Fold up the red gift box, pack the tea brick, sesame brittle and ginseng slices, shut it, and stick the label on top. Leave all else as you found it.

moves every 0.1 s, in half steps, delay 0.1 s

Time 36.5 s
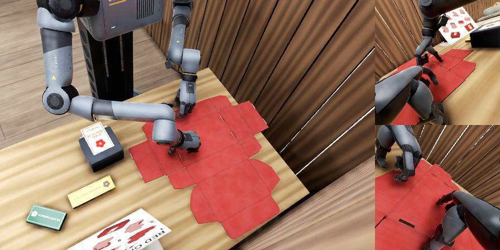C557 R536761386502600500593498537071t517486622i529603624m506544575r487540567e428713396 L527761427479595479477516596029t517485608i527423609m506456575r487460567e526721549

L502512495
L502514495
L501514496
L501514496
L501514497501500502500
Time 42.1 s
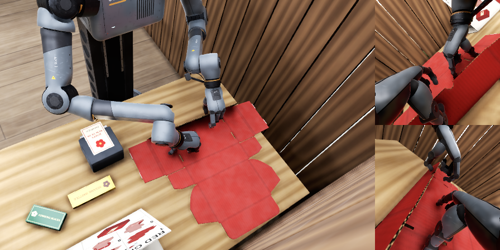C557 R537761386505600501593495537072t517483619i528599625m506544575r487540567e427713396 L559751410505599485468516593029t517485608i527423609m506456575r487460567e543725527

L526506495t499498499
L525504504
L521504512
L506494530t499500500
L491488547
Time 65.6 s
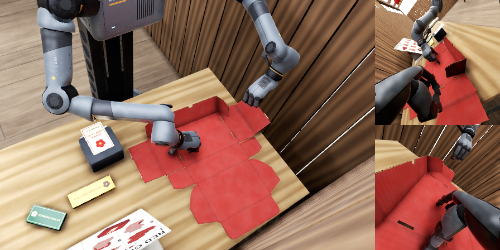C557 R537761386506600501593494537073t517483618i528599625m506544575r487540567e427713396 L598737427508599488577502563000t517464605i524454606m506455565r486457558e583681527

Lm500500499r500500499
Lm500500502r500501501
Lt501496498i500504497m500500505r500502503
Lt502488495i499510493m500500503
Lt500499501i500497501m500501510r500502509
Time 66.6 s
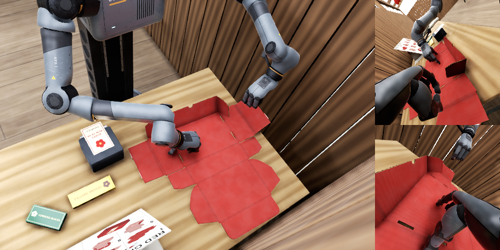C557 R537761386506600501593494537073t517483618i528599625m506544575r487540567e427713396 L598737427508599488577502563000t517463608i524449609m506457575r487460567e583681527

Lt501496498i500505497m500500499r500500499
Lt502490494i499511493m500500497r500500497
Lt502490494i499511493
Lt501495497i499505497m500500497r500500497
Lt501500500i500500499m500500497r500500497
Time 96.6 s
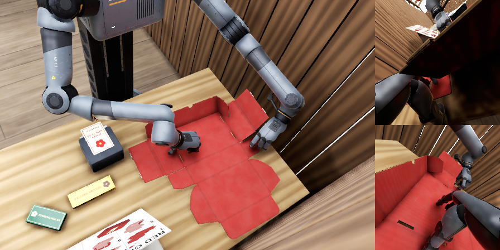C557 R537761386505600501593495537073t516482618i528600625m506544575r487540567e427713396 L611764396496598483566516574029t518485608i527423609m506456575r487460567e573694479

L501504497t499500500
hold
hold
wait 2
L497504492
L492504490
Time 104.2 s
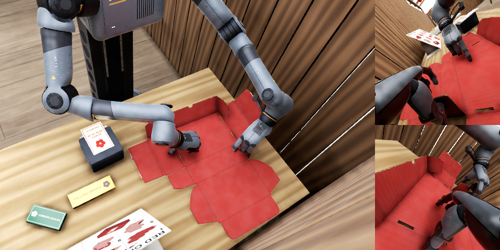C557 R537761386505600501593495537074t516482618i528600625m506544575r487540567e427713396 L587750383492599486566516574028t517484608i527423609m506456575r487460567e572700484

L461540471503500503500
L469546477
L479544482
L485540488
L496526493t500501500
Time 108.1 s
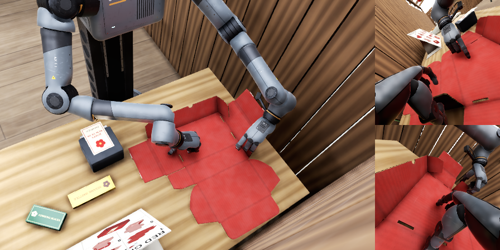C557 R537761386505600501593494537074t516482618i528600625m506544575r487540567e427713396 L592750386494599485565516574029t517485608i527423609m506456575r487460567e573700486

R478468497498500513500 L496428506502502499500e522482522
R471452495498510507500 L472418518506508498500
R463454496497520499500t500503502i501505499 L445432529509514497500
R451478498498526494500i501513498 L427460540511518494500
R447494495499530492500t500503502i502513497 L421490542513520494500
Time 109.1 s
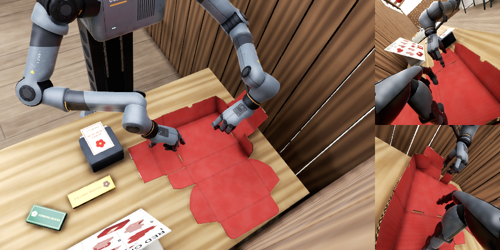C557 R517753384510600498600490502071t517487622i529605624m506544575r487540567e403716406 L569739399498600499579502561029t517485608i527423609m506456575r487460567e576700498

R450506496499530492500
R470504498500518494500
R489502499499506498500
hold
R502502499
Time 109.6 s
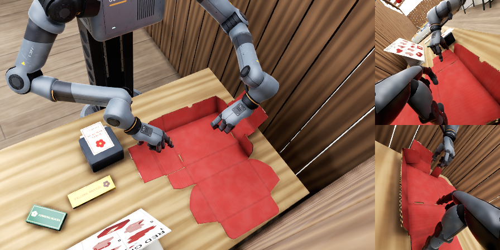C557 R507754383516599496597484482071t517487622i529605624m506544575r487540567e392718418 L569739399498600499580502560029t517485608i527423609m506456575r487460567e576700498

hold
hold
L498500501
L497498503
hold
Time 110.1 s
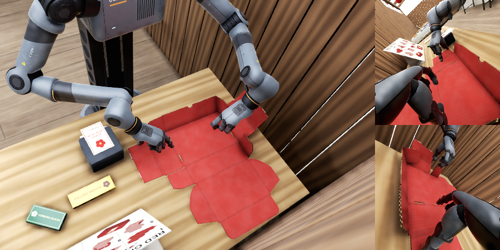C557 R507754383515599496597484482071t517487622i529605624m506544575r487540567e393718418 L569739399498600499580502561029t517485608i527423609m506456575r487460567e576700499

hold
L501500502
hold
L500500500
Lt500501503i500497505m500500503r500500501
Lt500508511i501489513m500499518r500501511
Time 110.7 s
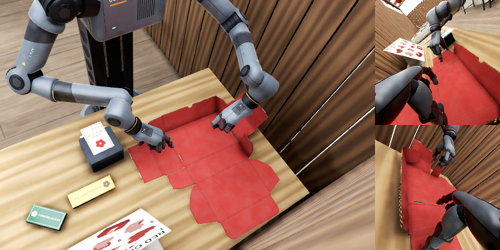C557 R507754383515599496597484482071t517487622i529605624m506544575r487540567e393718418 L569739400498600499580502561029t517485608i527423609m506456575r487460567e576700499

Lt500518514i502479514m500480539r500492536
Lt500524510i502478508m500450543r497458552
Lt500520504i501488503m500441529r496441541
Lm500457510r496448517
Li500497499m500482500r498474502
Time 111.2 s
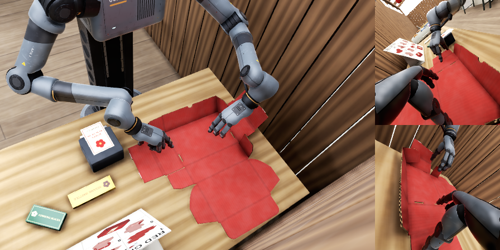C557 R507754383515599496597484482071t517487622i529605624m506544575r487540567e393718418 L569739400498600499580502561094t517511622i529396624m506405625r484414623e576700499

Lm500494499r499486498
hold
Lm500498500
hold
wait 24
R489500512t500505502i500499501 L478532503
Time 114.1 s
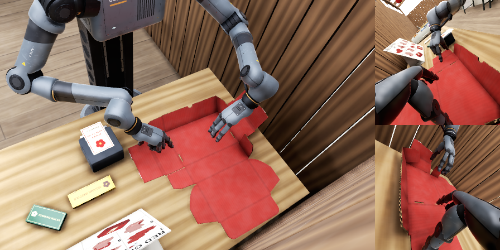C557 R507754383515599496597484482071t517487622i529605624m506544575r487540567e393718418 L569739400498600499580502561096t517513622i529398625m506393625r482393621e576700499

R479502524501500497500t499511502i499494501 L460564507
R473504532501500496500t500514501i499489501 L463584508
R473502532501500496500t500511499i499490500 L482580504
R477502533501500497500t500509494i499492499 L494554502
R479502532501500497500t500504496i500492494
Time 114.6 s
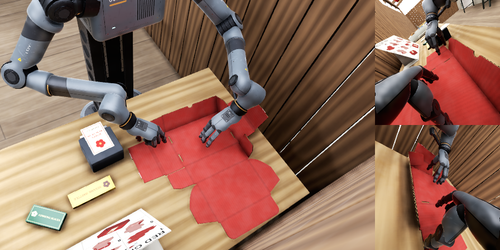C557 R502754389518598496597482482049t517503623i528592625m506544575r487540567e385717425 L562756401498600500580502561096t517513622i529397625m506393625r482393621e571706501

R483502536t500503495i500496496 L499500498
R486500539t500501500i500498499
R492500539t500506499i500497501m500500498r500501498
R500500536t500500499i500499497m500500499r500500499
R514502533
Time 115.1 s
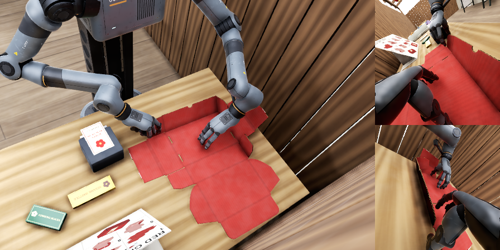C557 R498755398519598496596481482041t517508619i527586623m506544575r487540567e381716431 L562757401498600499580502561096t517513622i529397625m506393625r482393621e571707501

R525500530m500500501r500500501
R531500523i500501500
R530500519
R518500511
R508500504
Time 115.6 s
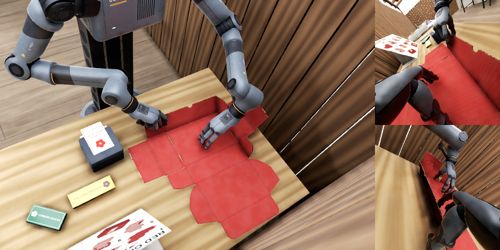C557 R504755405519598496596481482041t517507617i527586619m506544575r487540567e386720435 L562757401498600499580502561096t517513622i529397625m506393625r482393621e571707501

hold
hold
hold
hold
L500510500
L500524500
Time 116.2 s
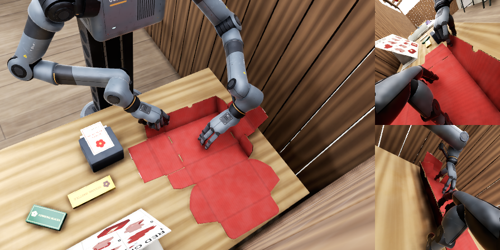C557 R505755406519598496596481482041t517507617i527586619m506544575r487540567e387721435 L562757401498600499580502561096t517513622i529397624m506393625r482393621e571707501

L500532500
L501534502
L501534502
L501538502
L501540502
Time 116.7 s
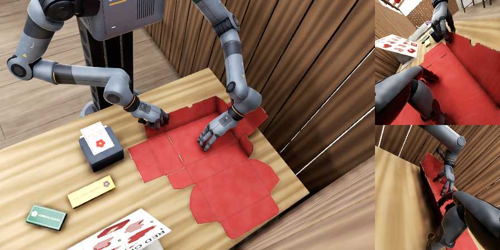C557 R505754406519598496596481482041t517507617i527586619m506544575r487540567e387721435 L562761401497600497580504560096t517514621i529397624m506394623r482393621e569708500

Lm500499502
Li500496498m500498502
Lt500497501i501495498
Lt500496501i501494498m500497502
Ri500499499 L504542505
Li500497499
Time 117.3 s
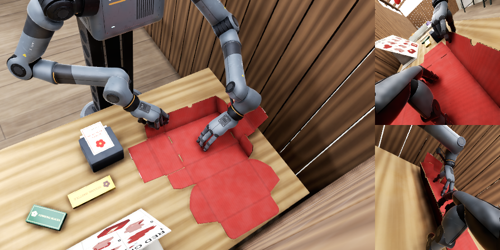C557 R505754406519598496596481482041t517507617i527586619m506544575r487540567e387721435 L562761400497600496580505560096t517515621i529395624m506394624r482393621e569708500

L503540503t500495501i500501500m500497502
Lm500497502
Lt500495501m500497502
Lm500497502
L501540502t500495501
Ri500500501 Lt500494502
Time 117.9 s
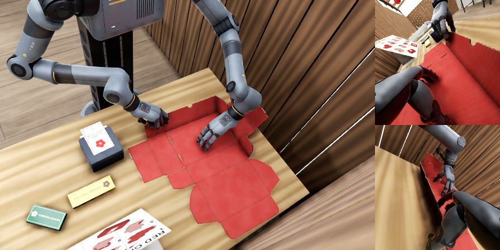C557 R505754407519598496596481482041t517507617i527585619m506544575r487540567e387721435 L562761401498600496580504560096t517513621i529394623m506393625r482393621e570708500

Lt500493501
Lt500494501
Lt500494501
L498540501
R504502492
R507494478
R514484461502498499500 Lm500499500
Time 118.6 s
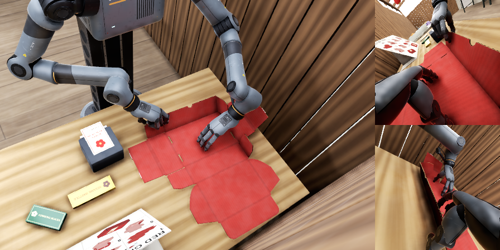C557 R505754406519598496596481482041t517507617i527585619m506544575r487540567e387721435 L562761401497600496580504560096t517513621i529394623m506392625r482393621e570708500

R527476450502486499500
R539470447501472502500e531484405
R548468456500464500500
R555472471501464497500 L498538501
R551482487501470497500t499501501 Lm500500502
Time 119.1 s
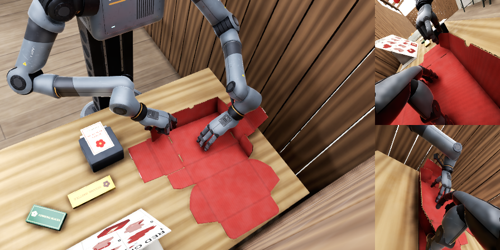C557 R513746396520598500598480502042t518506618i527585620m506544575r487540567e394718417 L562761401498600497580504560096t517513621i529394623m506392624r482393621e570708500

R540490499502476495500
R533496504504480492500t499501500
R534498505503480490500
R542502513503474490500
R550508523505470490500
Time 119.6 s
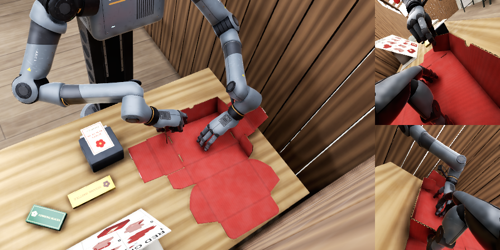C557 R524743399526596507593473526041t516507618i527585620m506544575r487540567e404715404 L562761401498600496580504560096t517513621i529394623m506392624r482393621e570708500

R550516529505476490500
R547522533506484494500 Lm500500502
R537528534510490499500
R529530535511494502500t501501500 Lm500501502
R515528533510496505500
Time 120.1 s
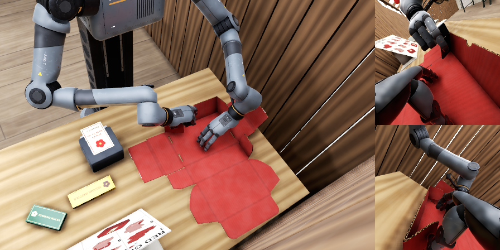C557 R534748410528595517587468538041t516507618i527585620m506544575r487540567e414717402 L562761401498600496580504560096t517513621i529394623m506392625r482393621e570708500

R508524529510498503500
R503518516
Rt501500500 Lt499494501
hold
Rt501499500 Lm500501501
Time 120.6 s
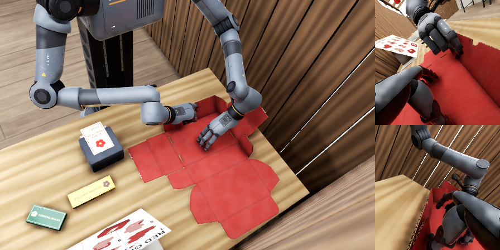C557 R535751414526594521587467538041t517508618i527585620m506544575r487540567e415718404 L562761401498600496580504560096t517513621i529394623m506392625r482393621e570708500

hold
hold
Lm500502502
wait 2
R503502490
R499490473496502499500
R494478451490504497500t501499500
R480470441490504495500
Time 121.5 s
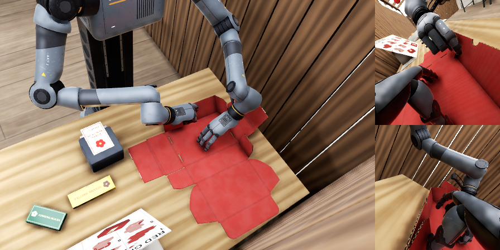C557 R535749411527594518587468538041t517507618i527585620m506544575r487540567e413717403 L562761401498600496580504560096t517513621i529394623m506392624r482393621e570708500

R464472443492504496500 Lm500503502
R447480450495502498500t499500500e448484497
R442488461e446482502
R462494475e466486501
hold
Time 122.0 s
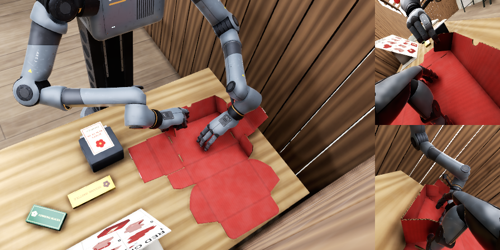C557 R524743400531594512587467537042t517506618i527585620m506544575r487540567e403713401 L562761401498600496580504560096t517513621i529394623m506392624r482393621e570708500

hold
hold
Lm500503502
hold
R504506492
R505508490
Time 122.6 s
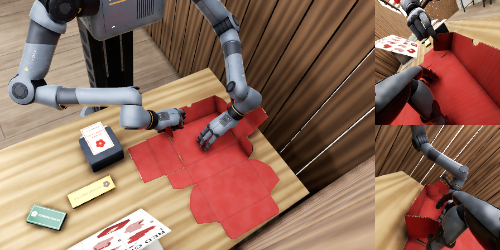C557 R522742399530594513587467538042t517507618i527585620m506544575r487540567e401712401 L562761401498600496580504560096t517513621i529394623m506393624r482393621e570708500

R506508487
R505506490
hold
hold
hold
Lm500504503
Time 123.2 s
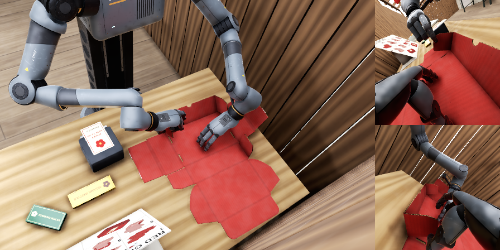C557 R522743398530594513587467538042t517507618i527585620m506544575r487540567e402712401 L562761401498600496580504560096t517513621i529394623m506393624r482393621e570708500

hold
hold
hold
Lm500504502
hold
Lt500494502
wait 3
Lm500502501
Lt500494501
hold
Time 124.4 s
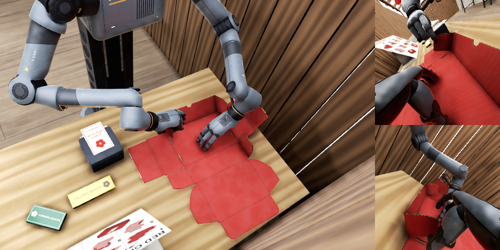C557 R522743398530594513587467537042t517507618i527585620m506544575r487540567e402712401 L562761401497600496580505560096t517514621i529394623m506394625r482393621e569708500

Lm500502502
Rt500501499i500499499 Lt500493501m500502502
R499476490t501505493i500496493
R492438482i500496493
R480452460499504504500t500505493i500496493
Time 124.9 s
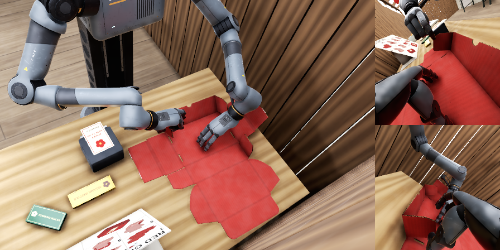C557 R521737397531594513587467537035t518511612i527581614m506544575r487540567e401710399 L562761401498600497580504560096t517513621i529394623m506392624r482393621e570708500

R469498434499512509500t500502500i500499500
R464534419499514511500t500506499i500495499m500500498r500500498
R463548417498514511500t500501499i500499499m500499500r500499500
R458552421498514511500t500504498i500496498m500500499r500500499
R451552430498514511500t500506499i500494498m500500497r500500497 Lm500504502
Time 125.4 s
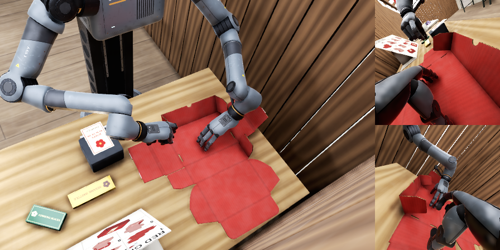C557 R511742379523597507593476528029t518515609i527577611m506544574r487540566e395706398 L562761401498600496580504560096t517513621i529394623m506392624r482393621e570708500

R441554438498516511500t500509499i499492498m500500497r500500497
R435554446498516511500t500498499i500502499m500500502r500500502 Lt499494502
R443564458499512509500m500500503r500500503
R461578471498508507500
R480562484i500502500 Lm500503503
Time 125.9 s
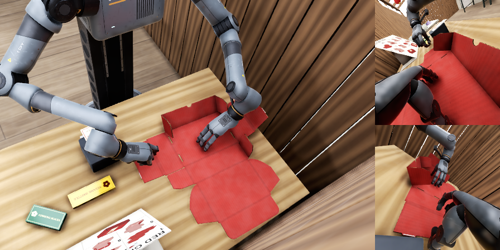C557 R496756367517599503597483517027t518517608i527576609m506544575r487540566e389704401 L562761400497600496580504560096t517515621i529394623m506394624r482393621e570708500

R495530491 Lm500502503
Lt499493501
hold
Lm500502502
Lt500494502
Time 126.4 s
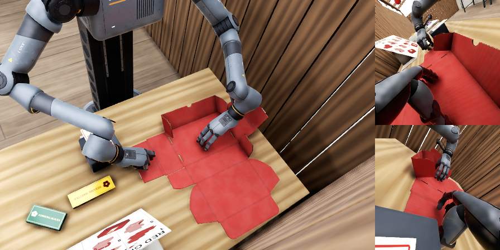C557 R494761366516599502597484516028t517516608i527577609m506544575r487540567e388705403 L562761401497600496580505560096t517513621i529394623m506393625r482393621e570708500

hold
hold
hold
Lt500494501m500501501
hold
hold
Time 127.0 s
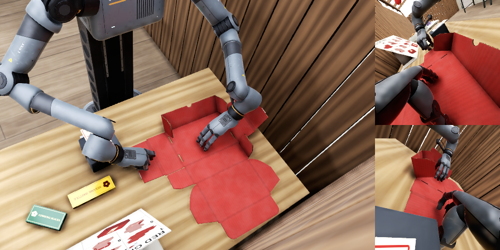C557 R494761366516599502597484516028t517516608i527577609m506544575r487540567e388705403 L562761401497600496580505560096t517514621i529394623m506393625r482393621e569708500

hold
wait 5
R513506502
R522508509
R519506506
hold
